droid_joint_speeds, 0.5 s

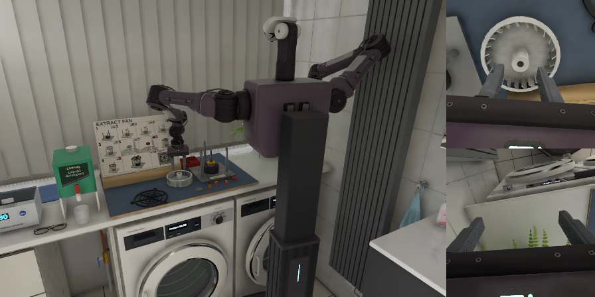R joints -5 132 3 129 -58 29 135, 366 -341 315, 0 0 -100, -9 100 0, 110. L joints 96 51 -125 83 -60 7 121, 510 358 98, 0 0 -100, 3 100 0, 47. Torso joints 902. Base. Camera -956 533 739, 90 -26 -34, -28 -96 0

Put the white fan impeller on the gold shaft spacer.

[0.00, 0.00, 0.00, 0.00, 0.00, 0.00, 0.00, 0.00, -0.18, -0.07, 0.01, -0.12, 0.14, -0.03, -0.02, 0.57, 0.000, 0.000, 0.000, 0.000]
